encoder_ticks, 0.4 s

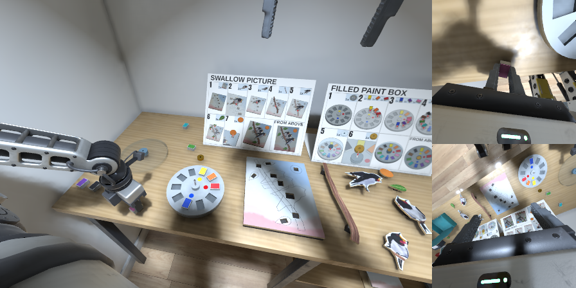R joints 147 -4 -121 60 -26 98 -129, 402 29 475, 0 0 -100, 0 100 0, 110. L joints 10 97 -49 131 -113 57 39, 241 365 32, 0 0 -100, -10 -99 0, 21. Torso joints 430. Base. Head 25 42. Camera 116 36 510, 67 31 -67, 42 -91 0
3723,2007,671,2734,1751,3159,584,110,2160,3147,1489,3543,759,2692,2494,21,430,0,0,2048,2333,2526

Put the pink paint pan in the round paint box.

3722,2006,671,2732,1751,3160,584,110,2220,3089,1623,3605,836,2886,2321,0,430,0,0,2048,2333,2526
